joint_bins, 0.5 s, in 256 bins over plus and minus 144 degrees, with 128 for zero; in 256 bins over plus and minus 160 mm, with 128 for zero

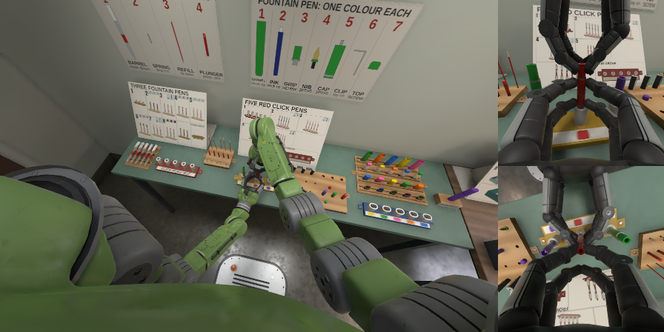R joints -30 28 18 51 140 119 91, 542 66 99, 0 0 -100, 20 98 0, 3, tips 18 -9 145, 18 10 145, -18 5 145, -18 -4 145. L joints -25 -9 -3 69 19 41 55, 518 72 54, 99 -15 -2, -15 -99 0, 9, tips 19 13 146, 18 -12 146, -18 -12 146, -18 12 145. Torso joints 807. Base. Camera 99 16 840, 51 11 -86, 22 -98 0

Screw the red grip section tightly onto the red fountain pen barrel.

128 127 127 132 126 130 157 0 128 128 128 128 128 128 128 128 128 128 128 128 128 128 128 128 128 128 128 0 128 128 128 128 128 128 128 128 128 128 128 128 128 128 128 128
